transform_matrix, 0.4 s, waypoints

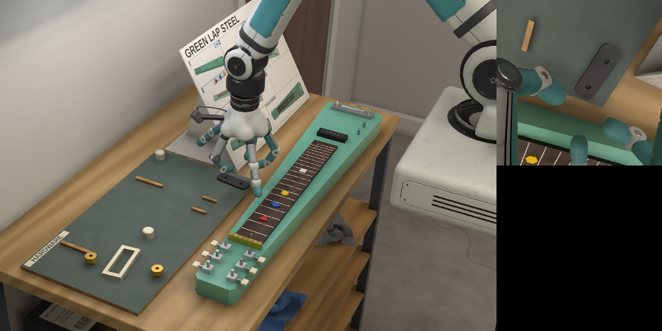R 542 -41 65, -1 -1 -100, -51 -86 1, 48, tips 0 -32 133, 112 -37 129, 19 26 133, -19 26 133, -111 -36 131. Base. Camera -56 1243 976, 35 -77 -54, -90 -44 4
matrix: 0.861 -0.508 -0.008 0.542 -0.508 -0.861 -0.009 -0.041 -0.002 0.012 -1.000 0.065; gripper: 0.048; thumb: 0.000 -0.032 0.133; index: 0.112 -0.037 0.129; middle: 0.019 0.026 0.133; ring: -0.019 0.026 0.133; little: -0.111 -0.036 0.131
base: 0.000 0.000 0.000

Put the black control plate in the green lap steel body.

matrix: 0.851 -0.524 -0.005 0.572 -0.524 -0.851 -0.004 -0.060 -0.002 0.006 -1.000 0.028; gripper: 0.049; thumb: 0.000 -0.033 0.133; index: 0.111 -0.036 0.130; little: -0.114 -0.037 0.128
